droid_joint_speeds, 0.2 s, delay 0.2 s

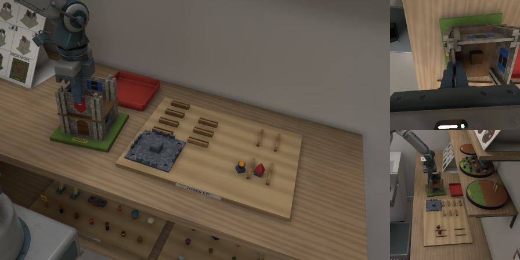R joints -59 28 -60 119 31 51 60, 468 66 141, 0 0 -100, 99 17 0, 4. Torso joints 533. Camera -165 -442 685, 75 22 -63, 35 -93 9

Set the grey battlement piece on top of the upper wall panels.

[-0.08, -0.07, -0.08, -0.04, -0.09, 0.08, 0.08, 0.60, 0.000]
